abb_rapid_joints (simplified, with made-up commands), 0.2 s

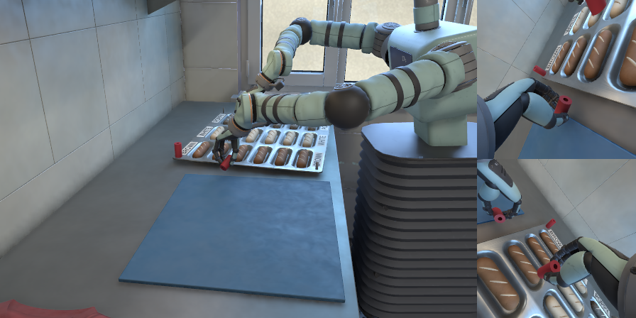R joints 100 47 -87 104 78 -84 113, 572 -61 880, 0 0 -100, 100 0 0, 18, tips 13 23 105, 17 55 105, 3 52 105. L joints 80 49 -74 84 79 -52 37, 630 109 806, 3 4 -100, -80 60 0, 18, tips 13 -24 104, 18 -55 105, 3 -55 105. Torso joints 177. Base. Camera 557 1200 1270, 3 -92 -39, -100 -3 -1
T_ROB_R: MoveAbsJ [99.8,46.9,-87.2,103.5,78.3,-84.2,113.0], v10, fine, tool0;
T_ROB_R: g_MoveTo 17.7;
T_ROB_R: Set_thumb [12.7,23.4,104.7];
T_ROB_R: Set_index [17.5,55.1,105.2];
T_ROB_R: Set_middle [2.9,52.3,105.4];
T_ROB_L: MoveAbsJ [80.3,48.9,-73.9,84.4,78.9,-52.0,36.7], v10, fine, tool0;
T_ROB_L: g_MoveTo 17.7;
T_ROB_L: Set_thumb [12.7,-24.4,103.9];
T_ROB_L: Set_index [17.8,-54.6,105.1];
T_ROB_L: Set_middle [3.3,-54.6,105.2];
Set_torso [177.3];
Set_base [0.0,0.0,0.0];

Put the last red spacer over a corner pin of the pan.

T_ROB_R: MoveAbsJ [100.0,47.0,-87.1,103.6,78.5,-84.3,113.0], v10, fine, tool0;
T_ROB_R: g_MoveTo 3.0;
T_ROB_R: Set_thumb [12.6,26.0,103.6];
T_ROB_R: Set_index [17.4,54.3,104.6];
T_ROB_R: Set_middle [3.1,50.3,104.7];
T_ROB_L: MoveAbsJ [79.5,51.0,-72.7,83.1,86.5,-49.0,33.9], v50, fine, tool0;
T_ROB_L: g_MoveTo 2.7;
T_ROB_L: Set_thumb [13.2,-29.9,102.5];
T_ROB_L: Set_index [17.6,-50.7,104.1];
T_ROB_L: Set_middle [3.3,-52.0,104.3];
Set_torso [176.3];
Set_base [0.1,-0.1,0.0];
